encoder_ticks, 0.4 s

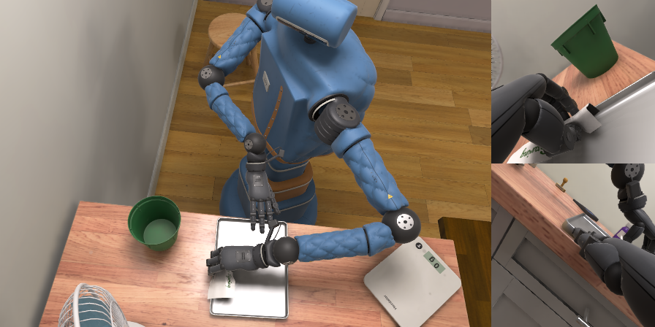R joints 64 -17 -96 88 -152 46 -135, 263 326 989, 7 31 -95, 23 92 32, 29, tips 58 103 74, 34 144 95, 6 152 102, -22 142 99. L joints 106 102 -119 115 82 -19 -1, 446 471 1051, 35 -9 -93, -90 23 -36, 7, tips 18 -42 118, 25 -64 122, 6 -67 122, -15 -74 121. Torso joints 444. Camera 542 742 2161, -21 -44 -87, -94 32 7
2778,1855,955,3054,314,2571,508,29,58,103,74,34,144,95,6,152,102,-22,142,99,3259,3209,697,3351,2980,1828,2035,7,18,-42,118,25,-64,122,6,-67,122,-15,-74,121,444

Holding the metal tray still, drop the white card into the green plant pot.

2791,1835,934,3016,375,2588,480,14,58,104,75,31,126,111,6,152,102,-21,136,106,3256,3213,704,3353,2982,1810,2030,0,20,-59,112,23,-42,115,6,-54,120,-14,-61,121,443
